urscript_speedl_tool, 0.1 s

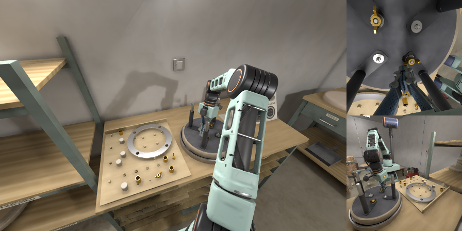R 176 577 572, -12 96 -25, 65 -11 -75, 0. Base. Camera 679, 0 61 79, 100 0 0

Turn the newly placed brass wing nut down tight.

speedl(in_tool([0.119, 0.037, -0.032, 0.00, 0.00, 0.00]), a=5)
rq_move(255)
set_base([0.000, 0.000, 0.00])
